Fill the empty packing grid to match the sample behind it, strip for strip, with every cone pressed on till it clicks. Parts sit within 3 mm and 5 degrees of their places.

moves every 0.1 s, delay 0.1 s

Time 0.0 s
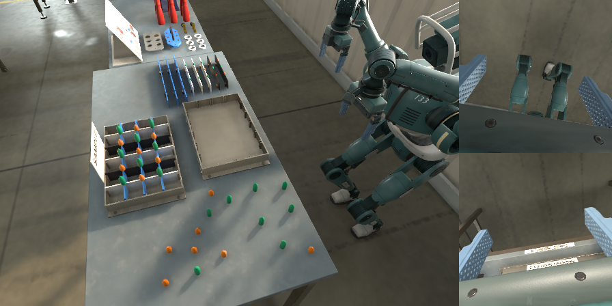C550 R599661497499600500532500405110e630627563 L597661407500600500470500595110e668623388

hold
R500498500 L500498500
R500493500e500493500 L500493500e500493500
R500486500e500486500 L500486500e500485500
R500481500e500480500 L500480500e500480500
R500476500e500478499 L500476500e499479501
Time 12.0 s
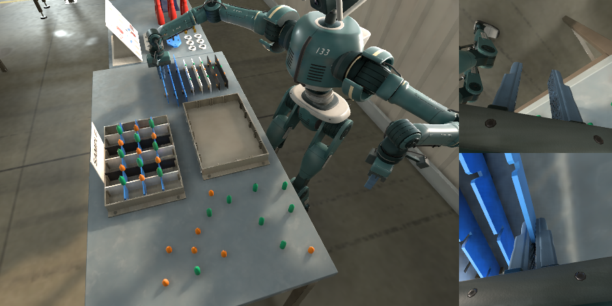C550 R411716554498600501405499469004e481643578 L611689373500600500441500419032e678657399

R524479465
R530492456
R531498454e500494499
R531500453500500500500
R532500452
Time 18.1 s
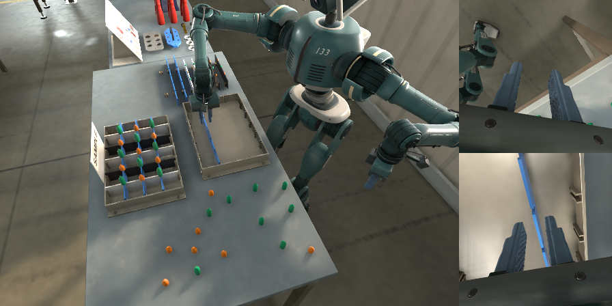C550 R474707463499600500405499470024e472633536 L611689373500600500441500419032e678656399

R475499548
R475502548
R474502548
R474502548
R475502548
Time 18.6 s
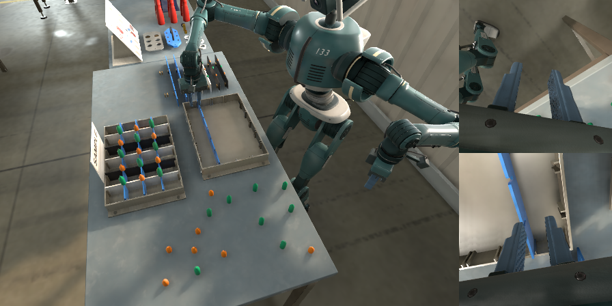C550 R458706491499600500405499470024e476635565 L611689373500600500441500419032e678657399

R475502548e514506534
R474501548e515504531
R474501547
R474502548
R474502548
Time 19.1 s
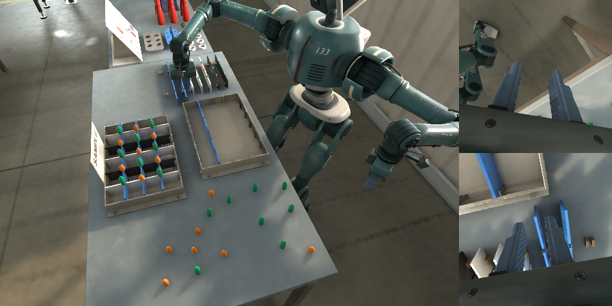C550 R446706514499600500405499470024e482638579 L611689373500600500441500419032e678656399

R474502548
R475502547
R475501547500500500500
R474503548
R475506547
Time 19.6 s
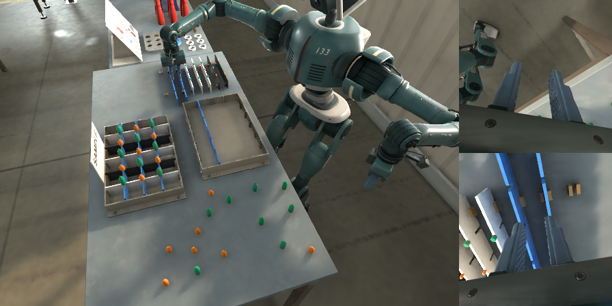C550 R432707539499600500405499469024e489642589 L611689373500600500441500419032e678656399

R479509538
R485509527
R492506515
R497503506
hold
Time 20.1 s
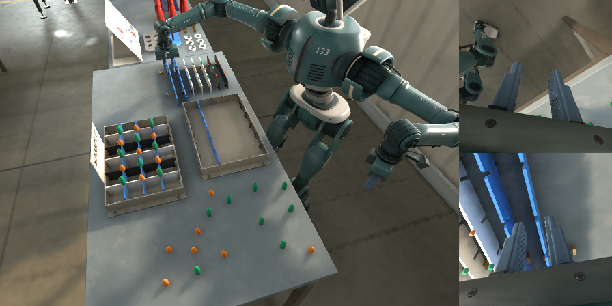C550 R422711557500600500405500469024e490644590 L611689373500600500441500419032e678656399

hold
R500508499
R500518499
R500527499
R500530499
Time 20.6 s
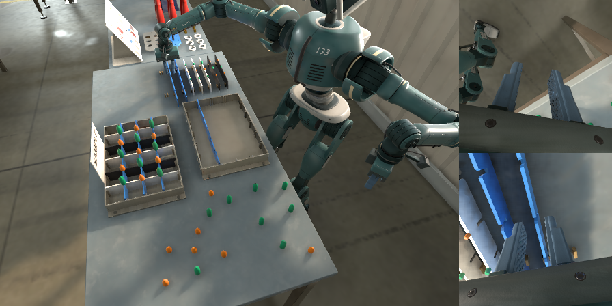C550 R422716557499600500405499469024e489644589 L611689373500600500441500419032e678656399

R500526499
R500520500e496499495 Le500501500
R500511500
hold
hold
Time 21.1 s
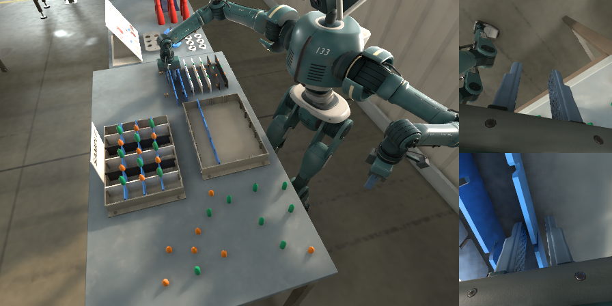C550 R422726557499600500405499469024e487645586 L611689373500600500441500419032e678657399

R500500500500500500476
hold
hold
hold
hold
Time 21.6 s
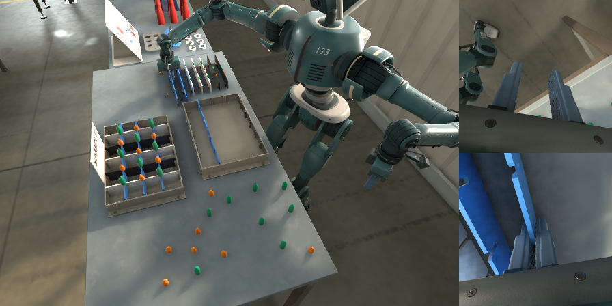C550 R422727557499600500405499469004e487645586 L611689373500600500441500419032e678657399

hold
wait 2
R500487500
R501471500
R501456498
R504451494
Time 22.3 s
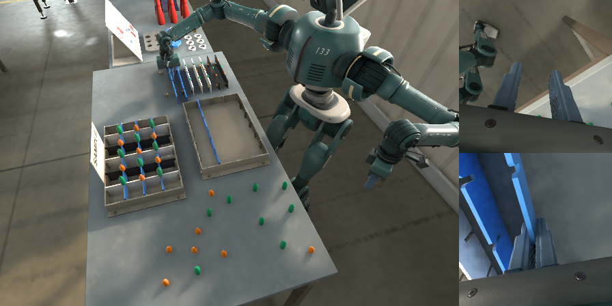C550 R422721557499600500405499469004e488644588 L611689373500600500441500419032e678657399

R515462480
R526480465501500500500
R532493456
R534498453
R535501454
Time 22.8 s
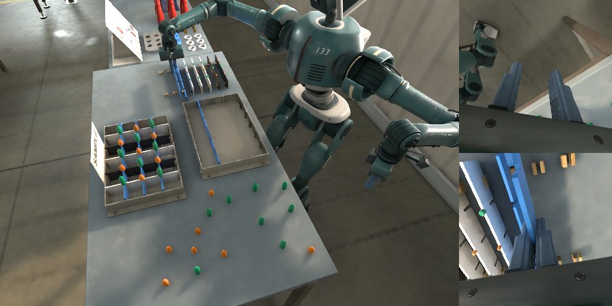C550 R433705541498600501405499470004e491643591 L611689373500600500441500419032e678657399

R534501453e492494489
R534501453e488491484
R534500453500500500500
R534500454
R534500454
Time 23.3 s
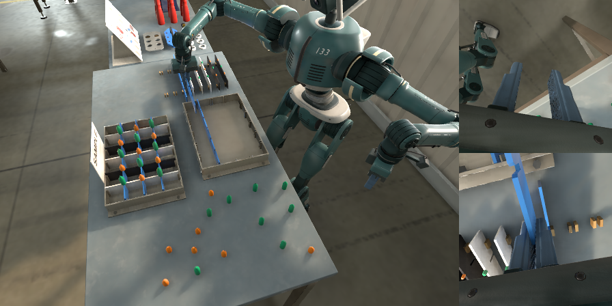C550 R452705517498600502405499470004e484639582 L611689373500600500441500419032e678657399

R534500454
R534501454e482489463
R534500454500500500500e483487459
R534500454
R533500455
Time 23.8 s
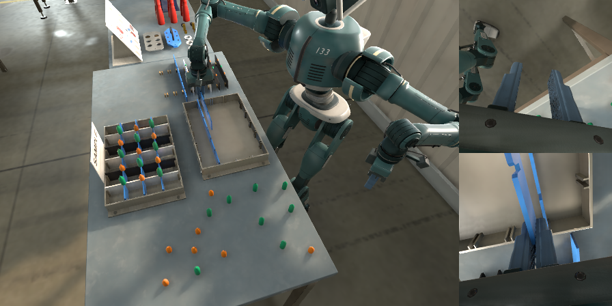C550 R469706494498600502405499470004e477634567 L611689373500600500441500419032e678657399

R533500454500499499500
R534500454
R532501456500500500500e496495449
R524506467e499497460
R516511479500500500500
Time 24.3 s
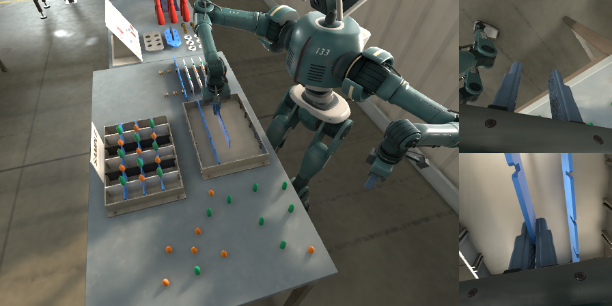C550 R488707468498600503405499469004e472631536 L611689373500600500441500419032e678657399

R507512490
R502509497
R500505500
hold
hold
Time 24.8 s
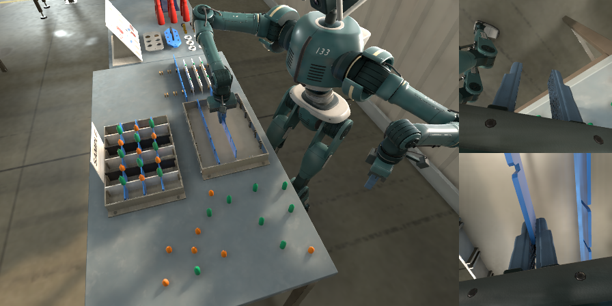C550 R491711464499600503405499469004e472633532 L611689373500600500441500419032e678657399

hold
R499502500
R499505499
R500508499
R500509500
R500506499
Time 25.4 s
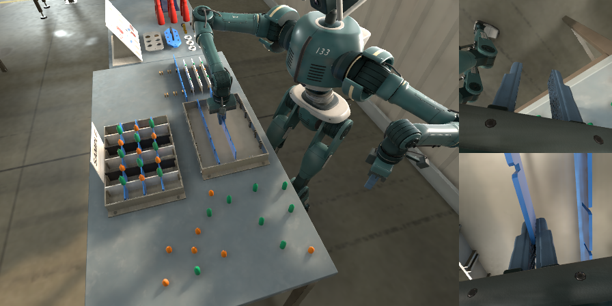C550 R491713464499600503405500469004e472634532 L611689373500600500441500419032e678657399

R501503497
R501502497499500499500
R500502499498500499500
R500503500
R500504500498500500500
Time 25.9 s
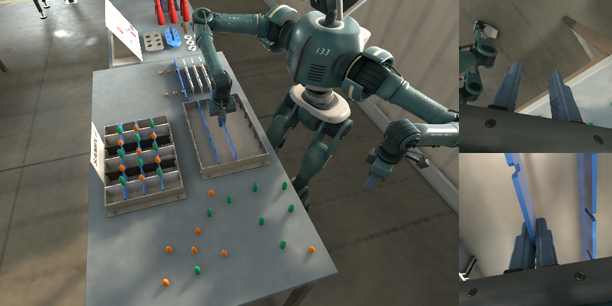C550 R491716464499600501405500469004e472636532 L611689373500600500441500419032e678657399

R500507500
R500510501
R500513501
R500514500
R499514500
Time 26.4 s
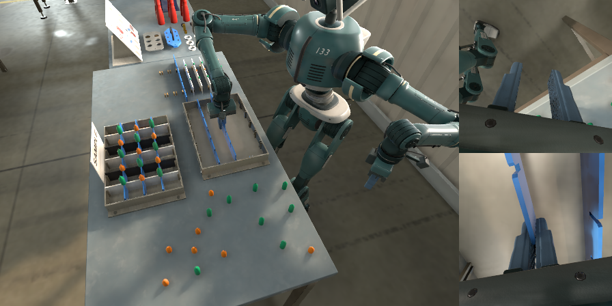C550 R491720464500600500405500469004e471638532 L611689373500600500441500419032e678657399

R499512501
R500507500
R500502500
hold
hold
R500502500500500500511
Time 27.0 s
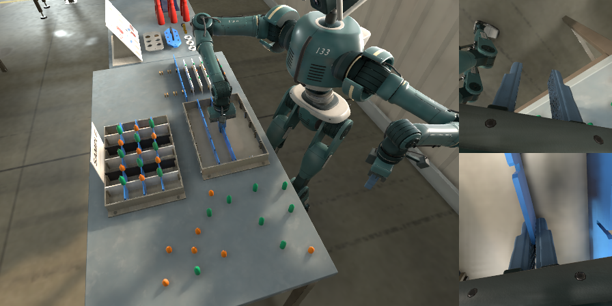C550 R491725464499600500405499470004e471641531 L611689373500600500441500419032e678657399

hold
hold
hold
R500492500500500500509
R500480500
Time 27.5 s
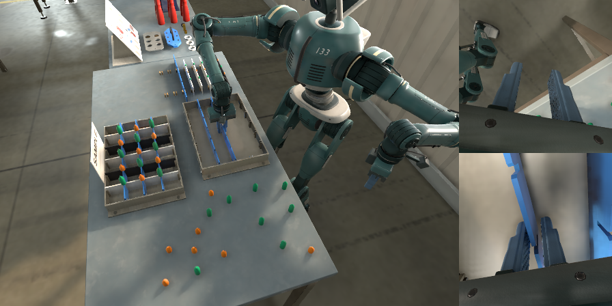C550 R491725464499600500405500470019e471641531 L611689373500600500441500419032e678657399

R499466501e501481508
R498455504e502475513
R492458514
R482475530
R475490542
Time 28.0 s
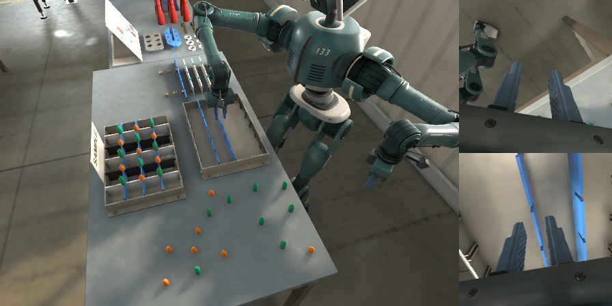C550 R489707468499600500405499470024e472632538 L611689373500600500441500419032e678657399

R473499547
R472501548
R472502547e513507548
R472502547e516507545
R472502547e519508544
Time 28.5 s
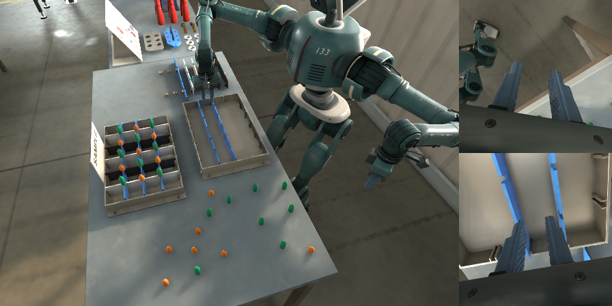C550 R474706493500600500405500470024e476635565 L611689373500600500441500419032e678657399

R472502548
R472501547
R472501547
R472502547
R472502547
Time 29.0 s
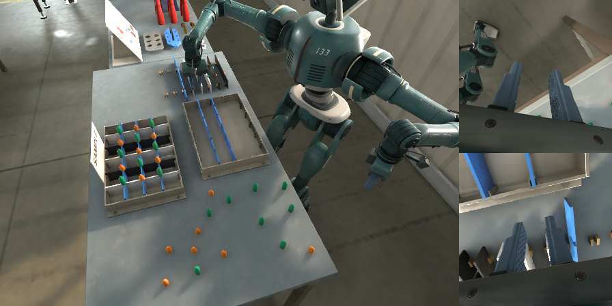C550 R458706519500600500405499470024e487641586 L611689373500600500441500419032e678657399

R472502547
R472502547
R472502547
R472503547
R472505546
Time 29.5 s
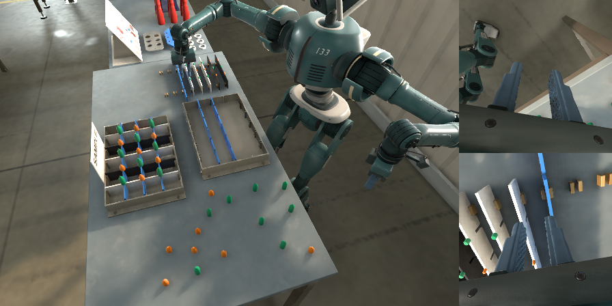C550 R443707544500600500405500470024e496646597 L611689373500600500441500419032e678657399

R476507541
R481509531
R488508519
hold
hold
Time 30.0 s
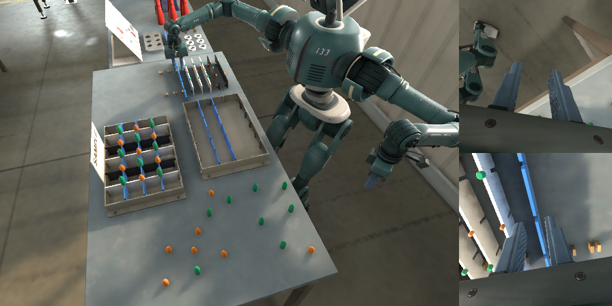C550 R432711560500600500405500470024e498647598 L611689373500600500441500419032e678657399

hold
R500500500
R500501500
R500509500
R500518500
R500525500
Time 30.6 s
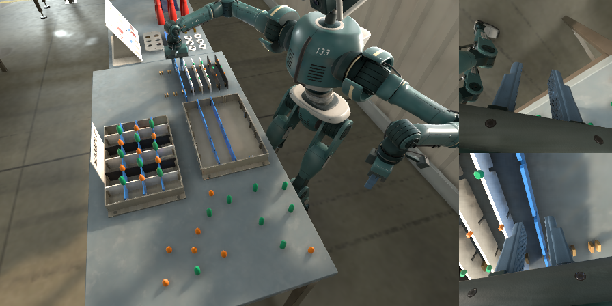C550 R433714560499600500405499470024e498647598 L611689373500600500441500419032e678657399

R500529499
R500526500
R500519501
R501510500
hold
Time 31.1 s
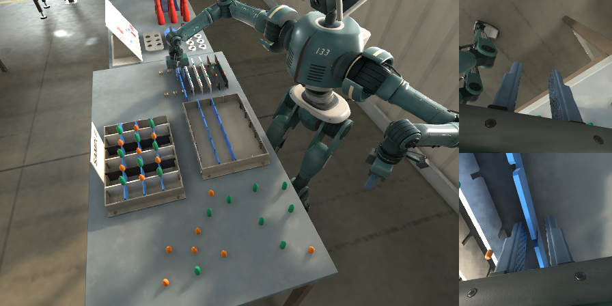C550 R433726560499600500405500470024e496647596 L611689373500600500441500419032e678657399

R500500500
R499500500500500501476
hold
R500500500500500500500
hold
